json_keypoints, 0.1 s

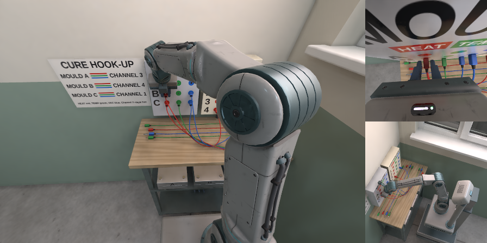R 575 194 221, 48 -1 -87, -1 -100 0, 22. Base. Camera 8 146 539, 76 -4 -65, -6 -100 0
{"arm": {"points": [517.2, 194.8, 326.1, 575.6, 214.6, 221.0, 575.0, 172.9, 221.2]}, "base": [0.0, 0.0, 0.000]}

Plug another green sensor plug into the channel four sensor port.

{"arm": {"points": [512.2, 193.8, 333.0, 570.8, 216.1, 227.9, 569.8, 168.3, 228.0]}, "base": [-0.1, 0.0, 0.000]}
